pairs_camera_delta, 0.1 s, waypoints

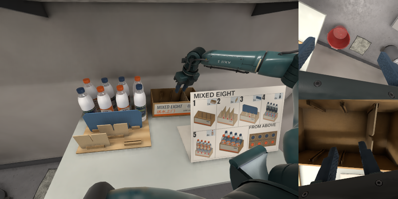R 176 -54 632, -9 59 80, 94 -22 27, 36. L -457 147 113, 0 78 63, -93 23 -28, 110. Base. Head -21 39. Camera 514, 0 -78 -63

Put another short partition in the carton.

R: position x=-50 y=+17 z=-37 rotation rx=+0.1 ry=-10.8 rz=-8.8 | L: position x=+0 y=+0 z=+0 | base forward=+0 left=+0 turn_left=+0.0 | head pan=+0.5 tilt=-0.2
